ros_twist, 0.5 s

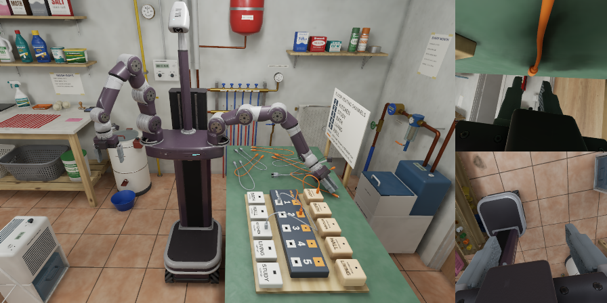R 285 -323 195, 0 0 -100, 0 -100 0, 94. L 288 783 38, 56 59 -58, -72 69 0, 27. Base. Camera 1330 242 823, -88 0 -48, -1 100 1

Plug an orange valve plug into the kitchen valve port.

right_twist: {linear: {x: 0.000, y: -0.001, z: 0.000}, angular: {x: 0.00, y: 0.00, z: 0.00}}
right_gripper: {position: 0.094}
left_twist: {linear: {x: 0.014, y: 0.016, z: -0.035}, angular: {x: -0.01, y: 0.00, z: -0.03}}
left_gripper: {position: 0.027}
cmd_vel: {linear: {x: 0.000, y: 0.000}, angular: {z: 0.000}}
